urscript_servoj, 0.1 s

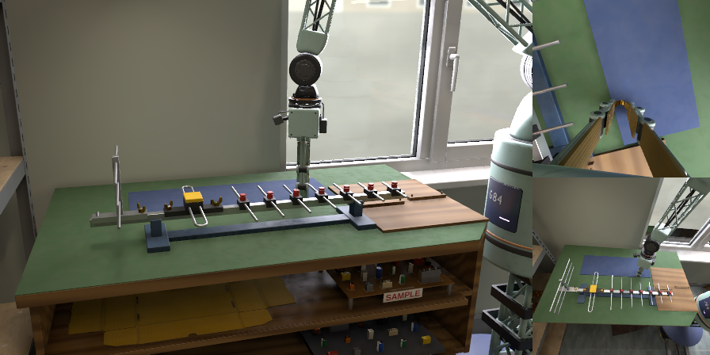R joints 23 44 125 0 11 -1, 603 -241 832, 0 0 -100, -36 -93 0, 30. Torso joints 157. Base. Camera 1041 1078 1293, -23 -93 -29, -97 24 0
servoj([0.3976, 0.7661, 2.1742, -0.0030, 0.2003, -0.0249])
rq_move(212)
set_torso([0.157])
set_base([0.000, 0.000, 0.0000])

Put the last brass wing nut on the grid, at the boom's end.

servoj([0.3976, 0.7630, 2.1727, -0.0061, 0.2047, -0.0216])
rq_move(255)
set_base([0.000, 0.000, 0.0001])
